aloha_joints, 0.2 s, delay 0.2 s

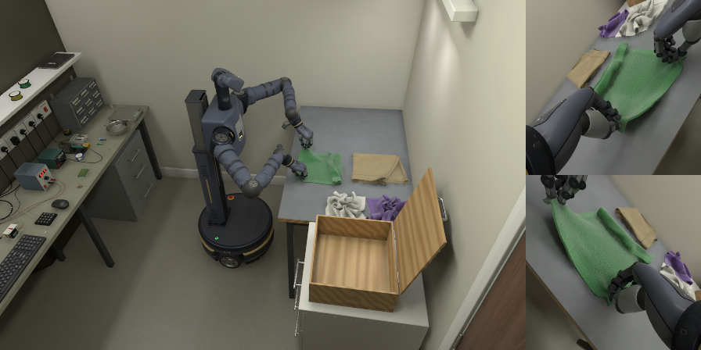R joints 73 50 -88 127 42 -69 64, 468 -119 18, 0 0 -100, 94 35 0, 0, tips 16 50 120, 21 63 125, 4 59 124, -13 57 122, -27 60 110. L joints 87 47 -93 125 54 -66 61, 482 94 68, 0 0 -100, -91 43 0, 0, tips 15 -38 125, 22 -52 126, 4 -54 126, -13 -47 122, -27 -49 109. Torso joints 594. Base. Camera 672 -1756 1517, -18 72 -67, 98 19 -7
[1.525, 0.813, -1.629, 2.175, 0.937, -1.150, 1.064, 0.00, 0.015, -0.038, 0.125, 0.022, -0.052, 0.126, 0.004, -0.054, 0.126, -0.013, -0.047, 0.122, -0.027, -0.049, 0.109, 1.276, 0.881, -1.533, 2.221, 0.737, -1.199, 1.109, 0.00, 0.016, 0.050, 0.120, 0.021, 0.063, 0.125, 0.004, 0.059, 0.124, -0.013, 0.057, 0.122, -0.027, 0.060, 0.110, 0.594, 0.000, 0.000, 0.000]

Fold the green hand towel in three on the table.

[1.540, 0.814, -1.617, 2.176, 0.961, -1.160, 1.055, 0.00, 0.021, -0.079, 0.102, 0.018, -0.028, 0.114, 0.005, -0.040, 0.119, -0.013, -0.048, 0.122, -0.028, -0.048, 0.109, 1.335, 0.896, -1.488, 2.236, 0.841, -1.224, 1.056, 0.00, 0.019, 0.072, 0.106, 0.020, 0.043, 0.117, 0.005, 0.052, 0.121, -0.013, 0.058, 0.122, -0.028, 0.060, 0.110, 0.594, 0.000, 0.000, 0.000]
